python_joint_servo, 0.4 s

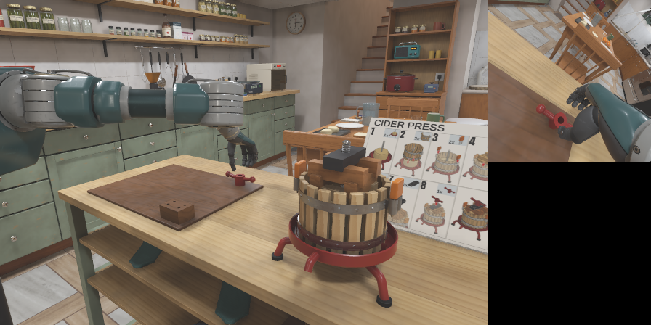R joints 82 71 -94 95 54 -56 59, 585 -399 83, 0 0 -100, 93 -37 0, 50, tips 15 15 124, 21 79 125, 4 80 125, -13 80 121, -28 81 109. Torso joints 641. Base. Camera -463 -725 414, 92 27 -28, 28 -96 -3
arm.servo_j([1.436, 1.247, -1.642, 1.664, 0.950, -0.970, 1.033])
arm.gripper.move(0.050)
arm.move_thumb(0.015, 0.015, 0.124)
arm.move_index(0.021, 0.079, 0.125)
arm.move_middle(0.004, 0.080, 0.125)
arm.move_ring(-0.013, 0.080, 0.121)
arm.move_little(-0.028, 0.081, 0.109)
torso.move(0.641)
base.move(0.000, 0.000, 0.000)

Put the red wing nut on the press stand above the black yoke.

arm.servo_j([1.398, 1.249, -1.651, 1.665, 0.915, -0.936, 1.066])
arm.gripper.move(0.049)
arm.move_thumb(0.015, 0.016, 0.124)
arm.move_index(0.021, 0.078, 0.125)
arm.move_middle(0.004, 0.079, 0.125)
arm.move_ring(-0.013, 0.079, 0.121)
